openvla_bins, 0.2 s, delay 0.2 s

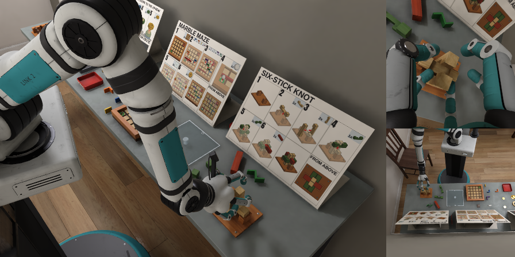R 121 187 892, 60 14 79, 44 77 -46, 63, tips 0 -40 147, 37 -12 147, 23 32 146, -23 31 147, -37 -12 147. Base. Camera 862, 0 -72 -69

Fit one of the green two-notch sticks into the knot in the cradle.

126 129 126 128 128 128 116 128 125 128 131 127 128 130 131 128 126 131 128 126 127 128 128 128 128
